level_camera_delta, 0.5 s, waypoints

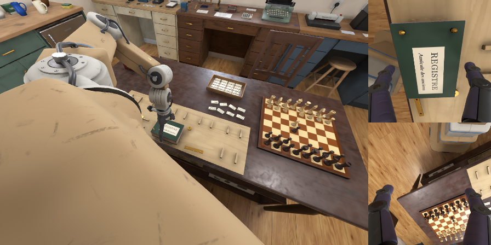R 395 281 -78, 0 100 0, -61 0 79, 126, tips 0 -74 146, 0 74 147. L -88 574 348, 1 100 1, 38 -1 92, 126, tips 0 73 147, 0 -73 147. Base. Head 52 56. Camera 632, 0 83 56, 100 0 0

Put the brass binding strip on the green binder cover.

R500500500500500500500 L501491499500500500489t500490499i500511500 B500500500 E500500
